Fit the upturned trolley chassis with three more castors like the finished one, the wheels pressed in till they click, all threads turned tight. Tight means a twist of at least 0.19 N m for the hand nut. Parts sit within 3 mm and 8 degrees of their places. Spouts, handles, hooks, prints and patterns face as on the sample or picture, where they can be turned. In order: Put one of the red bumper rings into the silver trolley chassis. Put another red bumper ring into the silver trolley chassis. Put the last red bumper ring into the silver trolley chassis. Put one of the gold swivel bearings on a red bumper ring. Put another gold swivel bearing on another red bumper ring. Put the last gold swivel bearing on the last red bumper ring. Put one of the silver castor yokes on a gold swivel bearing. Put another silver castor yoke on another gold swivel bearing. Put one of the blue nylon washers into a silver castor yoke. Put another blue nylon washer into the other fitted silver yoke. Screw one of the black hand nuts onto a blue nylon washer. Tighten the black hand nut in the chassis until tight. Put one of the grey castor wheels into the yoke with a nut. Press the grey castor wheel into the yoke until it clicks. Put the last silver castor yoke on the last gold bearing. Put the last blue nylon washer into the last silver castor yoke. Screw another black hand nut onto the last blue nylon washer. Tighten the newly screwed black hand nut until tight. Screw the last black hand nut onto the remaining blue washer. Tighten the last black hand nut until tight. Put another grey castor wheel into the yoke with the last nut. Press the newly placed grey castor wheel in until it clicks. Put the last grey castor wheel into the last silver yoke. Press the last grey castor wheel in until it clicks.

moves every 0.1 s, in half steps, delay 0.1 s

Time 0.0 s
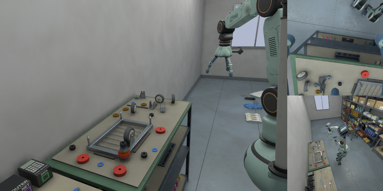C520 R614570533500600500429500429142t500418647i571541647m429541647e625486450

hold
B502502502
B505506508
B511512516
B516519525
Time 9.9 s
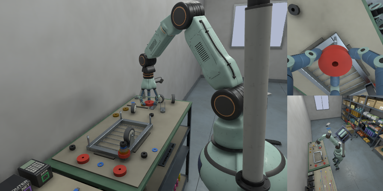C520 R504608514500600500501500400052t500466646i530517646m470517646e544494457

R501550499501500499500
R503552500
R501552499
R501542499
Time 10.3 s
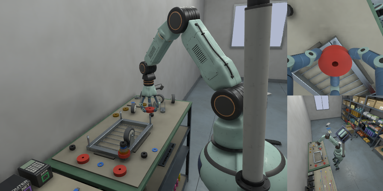C520 R504619514501600500501500400052t500466646i530517646m470517646e541498461

R500528500
R500518500
R500514500i486491495m516493495
R500512500
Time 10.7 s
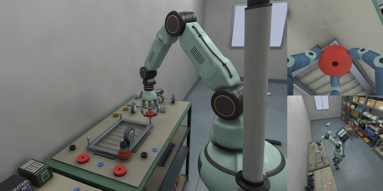C520 R504625514501600500501500400052t500466646i530517646m470517646e539501464

R500510500
hold
hold
hold
R500512500
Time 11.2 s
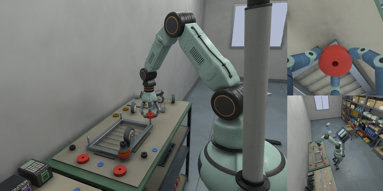C520 R504627514501600501501501400052t500466646i530516646m471517646e538502465

R500526500
R500534500
R501538499
R501540499
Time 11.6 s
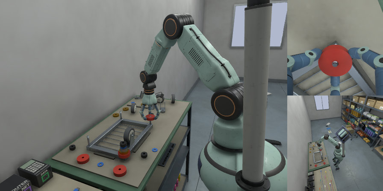C520 R504632514501600500501500400052t500466646i530516646m471517646e536504467

R501540499
R501530499
R501516499
R500506500
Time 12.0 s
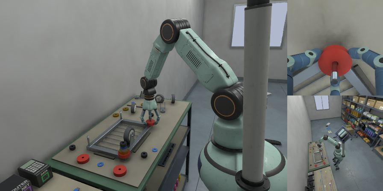C520 R504640514501600500501500400052t500466646i530516646m471517646e534509470

hold
Rm514492495
hold
Rt500508498i489494497m511494497
Rt500503499i496498499m504498499
Rt500499500i501500500m499501500
R500498500t500497500i503501500m498502500
R500494500t500495500i504502500m496503500
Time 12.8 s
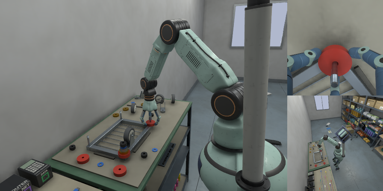C520 R504640514500600501501501400055t500464646i531517646m469517646e534509470

R500478500t500492500i507505500m493504500
R500454500t500494500i505504500
R500428497
R496410490500502500500
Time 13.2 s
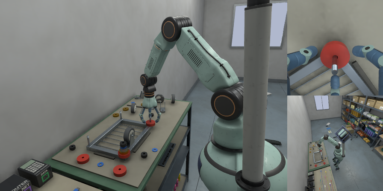C520 R504633514500600501501501400069t500457646i537521646m463521646e535506468

R486420464500508500500
R476440435500514500500t500500501
R469458417500516500500
R468472410499518499500
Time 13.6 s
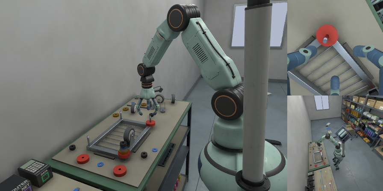C520 R500617504500600501494501400071t500457647i537521646m462522646e540496457

R467478405497520500500
R467480405497520500500
R467478405499520501500
R467478405500520500500
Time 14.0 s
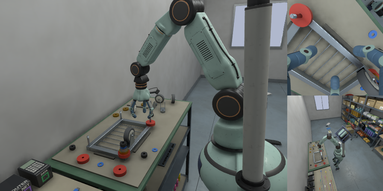C520 R493612484500600501479501402071t500457647i537521646m462522646e541490445

R465478404499520499500
R467482405497520500500
R467488405499520501500
R465494404499520501500
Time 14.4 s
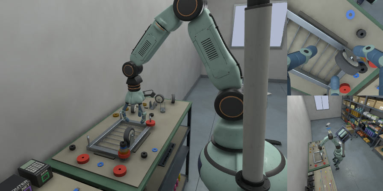C520 R486608463501600501465501407071t500457647i537521646m462522646e542487435

R464500402499520501500
R465508404497520500500
R467522405497520500500
R469536411499520501500
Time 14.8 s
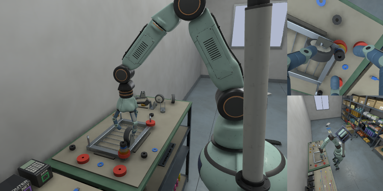C520 R478609442501600501451501413071t500457647i537521646m462522646e540487428

R472556423499518501500
R476572435497514500500
R479582445497512500500
R483584453499510501500
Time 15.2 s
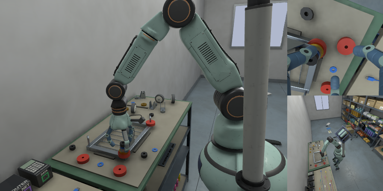C520 R472622426501600500441501420071t500457647i537521646m462522646e529492424

R489572461500508500500
R492550474
R496526487500502503500
hold
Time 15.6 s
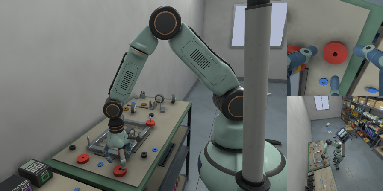C520 R469636419501600500437501423071t500457647i537521646m462522646e518501420

hold
hold
R496512501
R493524504
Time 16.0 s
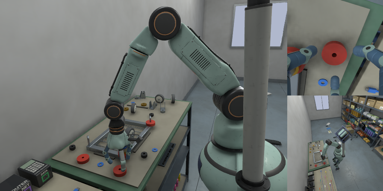C520 R469636418500600500436500423071t500457647i537521646m462522646e517501420

R491532505
R493534504
R496530501
R500522500
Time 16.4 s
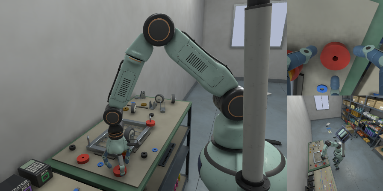C520 R468643419500600500436500423071t500457647i537521646m462522646e513506421

R500516500
R500510500
hold
hold
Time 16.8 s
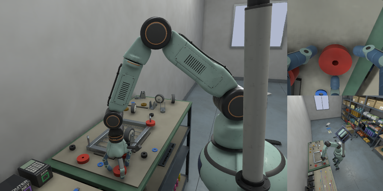C520 R467646419500600500436500423071t500457647i537521646m462522646e510508421

hold
Rt500512500i490494501m510494501
hold
Rt500512499i490494500m510494500
Rt500502499i499499499m501499499
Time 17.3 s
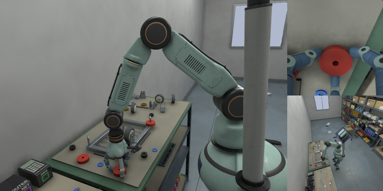C520 R468646419500600500436500423055t500466647i531518647m469518647e510508421

R500502500t500506498i492496497m507496497
Rt500511496i486492495m514492495
Rt500515495i482489493m518490493
Rm518490494
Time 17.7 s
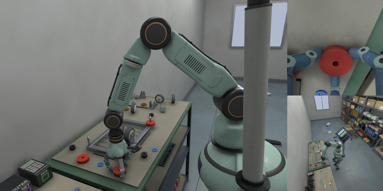C520 R468646419500600500436500423053t500467646i530518646m470517646e510508421

hold
Ri483490494
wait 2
R499476501
R496452504
R485428514
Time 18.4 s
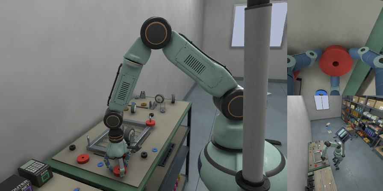C520 R467644419500600500436500423052t500467646i530517646m470517646e511507421

R474412524
R460412537
R449426548
R437444558
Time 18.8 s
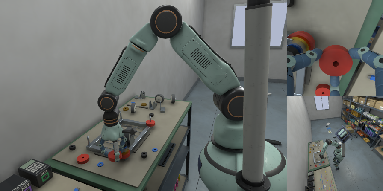C520 R462627424500600500436500423052t500467646i530517646m470517646e519499423

R429460568
R427468571
R427472568
R425470569500500500500
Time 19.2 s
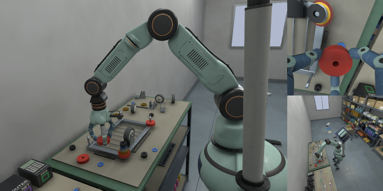C520 R448617438500600500436500423052t500467646i530517646m470517646e517503428

R427472571
R427472571
R428472569
R441476554
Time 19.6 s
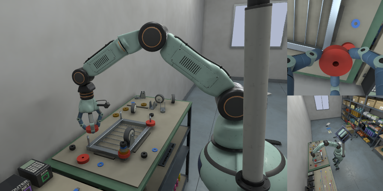C520 R432610454501600499437500423052t500467646i530517646m470517646e509513435

R457484539
R478492520
hold
hold
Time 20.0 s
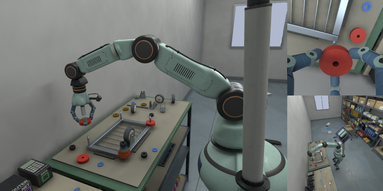C520 R423607463501600500436500423052t500467646i530517646m470517646e503523440

hold
R500514500
R500530500
R501542501
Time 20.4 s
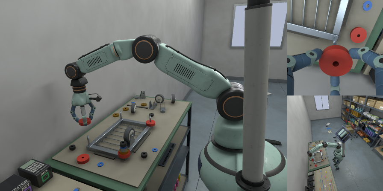C520 R423608463500600500436500423052t500467646i530517646m470517646e503523440

R501548501i483489494m518491494
R501550501
R500548500
R500540500
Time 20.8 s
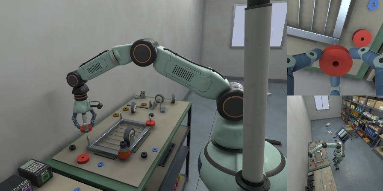C520 R423618463500600500436500423052t500467646i530517646m470517646e501526440

R500528500
R501520501
R500514500
R500510500
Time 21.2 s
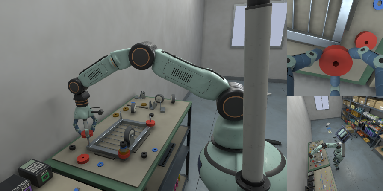C520 R423625463500600500436500423052t500467646i530517646m470517646e500529441

R501508499
R500506500
R500502500
hold
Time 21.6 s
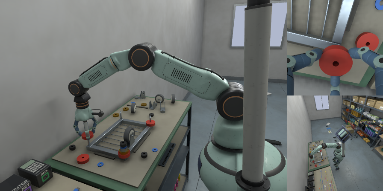C520 R423627463500600500436500423052t500467646i530517646m470517646e499530441

hold
R500512500
R500524500
R500536500
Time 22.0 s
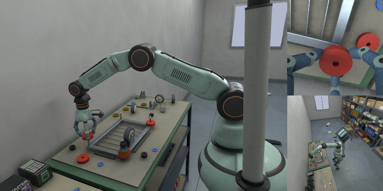C520 R423628463500600500436500423052t500467646i530517646m470517646e499530441

R500540500
R500542500
R500538500
R500528500
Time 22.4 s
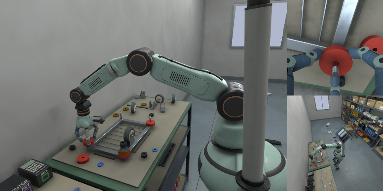C520 R423637463500600500436500423052t500467646i530517646m470517646e497535442

R500516500
Ri482491494
hold
hold
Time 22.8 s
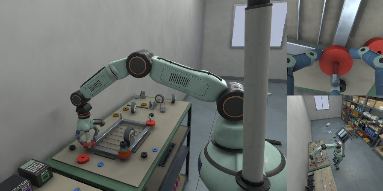C520 R423640463500600500436500423052t500467646i530517646m470517646e496537442

Rt500510497i487492496m513493496
Rt500503499i495497499m505498499
R500500500t500499500i501500500m499501500
R500496500t500497500i503502500m497502500
R500478500t500495500i504503500m496502500
R500454500t500490500i507504500m493504500
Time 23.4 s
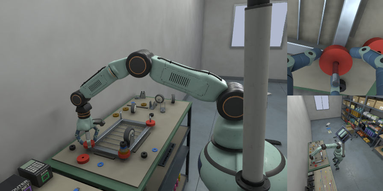C520 R423639463500600500436500423058t500465646i532519647m468519646e496537442

R500428497500502500500t500493500i505503500m495503500
R498416489500506500500
R496448460500516500500
R493496430500526500500
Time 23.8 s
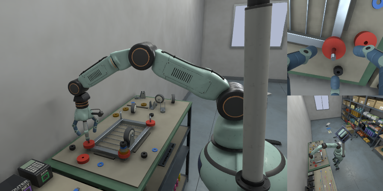C520 R423624462500600500434500425071t500457646i538522647m463522646e499529440

R492536420501530499500
R492554423500530500500
R494552440500522500500
R497540459500516500500
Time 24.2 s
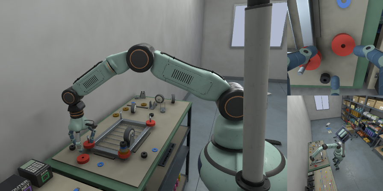C520 R421632445500600500419500441071t500457646i538522647m462522646e497529433

R499522479
hold
R500500500499500501500
hold
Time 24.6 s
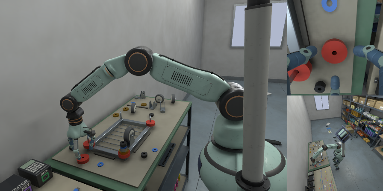C520 R421636441500600500416500445071t500457646i538522647m462522646e496532430

hold
R499510501
R499522501
R500532503
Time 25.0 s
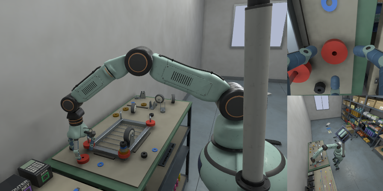C520 R421637441500600500416500445071t500457646i538522647m462522646e496532431

R500534503
R501530501
R500524500
R500518500
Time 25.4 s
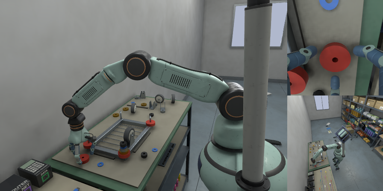C520 R421644442500600500416500445071t500457646i538522647m462522646e494536431

R500510500
R500504500
hold
hold
